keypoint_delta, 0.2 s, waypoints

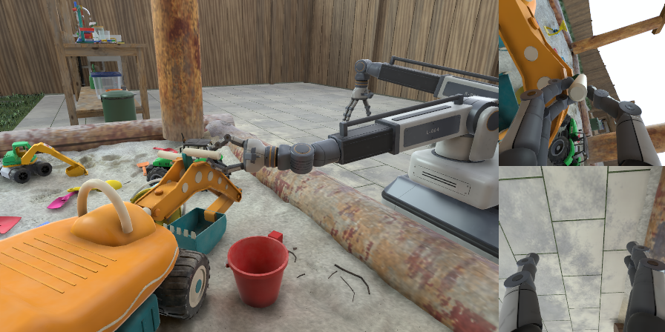R 547 333 1606, 0 100 0, -91 0 -42, 126, tips 0 -75 146, 12 74 147, -12 74 147. L -100 282 855, -99 0 16, 6 -94 33, 10, tips 0 12 143, 12 -19 148, -12 -10 145. Camera 601, 0 35 94, 100 0 0

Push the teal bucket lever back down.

R500500500 L503513504500510497501492502t500494498i500523490m500503499
